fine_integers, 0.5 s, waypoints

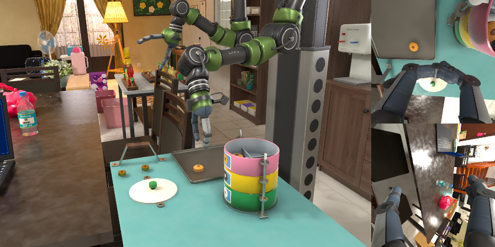R 475 -305 1146, 79 -17 -59, 58 -12 80, 126, tips 0 -75 146, 12 74 147, -12 74 147. L 591 259 944, -8 -3 -100, 32 94 -6, 10, tips 0 21 146, 12 22 98, -12 -32 147. Base. Camera 1094 987 1288, -49 -81 -31, -85 53 -3
47509,-30531,114627,17978,14531,7330,12610,0,-7485,14559,1152,7368,14672,-1152,7368,14672,59051,25906,94368,-5079,-30213,733,959,0,2127,14584,1151,2166,9767,-1152,-3250,14651,0,0,0

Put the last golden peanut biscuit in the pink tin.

47506,-30550,114620,17964,14532,7322,12610,0,-7483,14560,1151,7360,14675,-1152,7360,14675,56406,18255,85369,-12249,-26277,-630,904,0,2104,14579,1151,2160,9762,-1151,-3230,14637,0,-17,-1
